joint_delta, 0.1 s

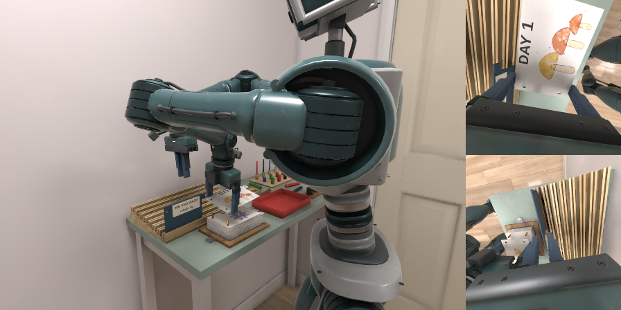R joints 106 35 -112 100 -74 77 -5, 452 -145 195, -7 2 -100, 90 -43 -7, 17. L joints 95 -9 -110 97 84 -63 -11, 326 -142 114, 10 -14 -98, -87 47 -16, 104. Torso joints 480. Base. Camera 62 627 452, 27 -93 -23, -96 -28 -1

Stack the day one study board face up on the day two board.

R516480480521466470542500 L489501508485537488469491 T498 B500500500
